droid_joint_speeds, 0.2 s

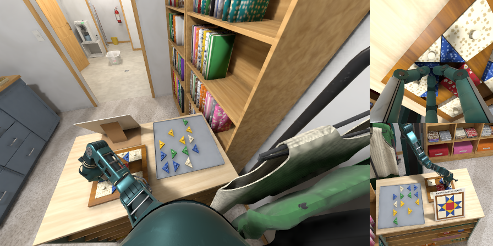R joints -48 37 73 38 -93 117, 371 430 881, 0 0 -100, 49 -87 0, 9, tips 0 -13 151, 11 6 151, -11 6 151. Torso joints 675. Base. Camera 110 -1 1571, 69 -1 -72, -2 -100 0

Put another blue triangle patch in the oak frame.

[0.00, -0.01, -0.03, 0.00, 0.03, -0.02, 1.00, 0.000, 0.000, 0.000, 0.000, 0.000, 0.000, 0.000, 0.000, 0.000, 0.000, 0.000, 0.000, 0.00]
